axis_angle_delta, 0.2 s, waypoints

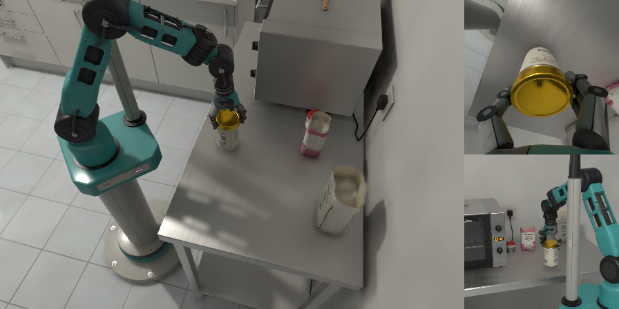R 230 421 1027, 10 3 -99, 11 99 4, 78, tips 0 -47 122, 19 40 123, 0 46 123, -19 42 123. Camera 837 69 1795, -51 31 -81, 51 86 1

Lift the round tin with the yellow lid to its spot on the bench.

position: 0.0 -0.8 -1.2; rotation: -0.23 0.14 -0.96 1.5; gripper: 6.4; thumb: 0.0 1.2 0.1; index: 0.0 -0.7 0.0; middle: 0.0 -0.8 0.1; ring: 0.0 -0.8 0.0
